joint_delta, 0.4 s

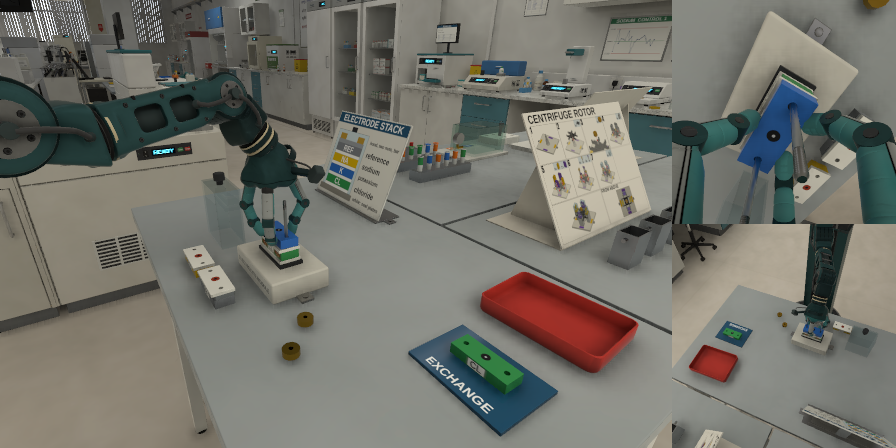R joints -24 24 74 -15 -60 -157, 546 183 91, 0 1 -100, -100 -7 0, 40, tips 0 -33 153, 23 13 150, -22 13 150. Torso joints 835. Base. Camera 343 -419 385, 44 80 -41, 88 -48 0

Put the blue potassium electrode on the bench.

R500500509501492497485t500513496i495495498m506494498 B500500500
